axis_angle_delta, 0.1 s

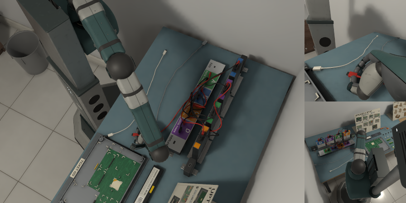R -66 -409 16, -37 44 -82, 76 65 0, 3, tips 18 33 106, 18 58 108, 7 45 63. Base. Camera -281 -939 1431, 24 38 -89, 77 -64 -7

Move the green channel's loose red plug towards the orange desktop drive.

position: 0.2 0.0 0.8; gripper: 0.0; thumb: 0.1 1.1 -0.6; index: 0.2 -1.2 -0.7; middle: 0.0 0.0 0.0
base: 0.0 0.0 0.0
